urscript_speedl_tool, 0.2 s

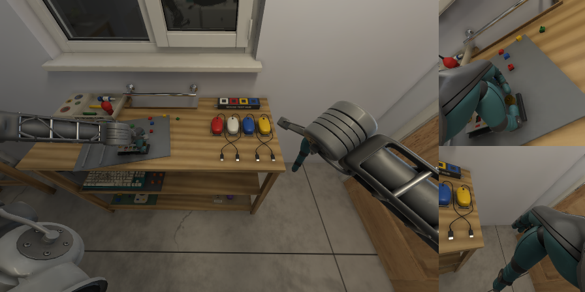R 244 390 267, 0 100 0, 65 0 76, 96, tips 15 -12 123, 21 106 124, 4 106 125, -13 107 122. L -341 598 456, 1 100 -1, 22 -1 -97, 14, tips 17 -27 107, 18 -68 107, 7 -44 74, -10 -41 65. Camera 626, 0 80 61, 100 0 0

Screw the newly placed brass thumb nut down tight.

speedl(in_tool([0.001, 0.000, 0.000, 0.00, 0.00, 0.00]), a=5) # right
rq_move(0) # right
set_thumb([0.000, 0.000, 0.000]) # right
set_index([0.000, 0.000, 0.000]) # right
set_middle([0.000, 0.000, 0.000]) # right
set_ring([0.000, 0.000, 0.000]) # right
speedl(in_tool([-0.002, 0.002, 0.001, 0.01, 0.03, -2.00]), a=5) # left
rq_move(217) # left
set_thumb([0.000, 0.000, 0.000]) # left
set_index([0.000, 0.000, 0.000]) # left
set_middle([0.000, 0.000, 0.000]) # left
set_ring([0.000, 0.000, 0.000]) # left
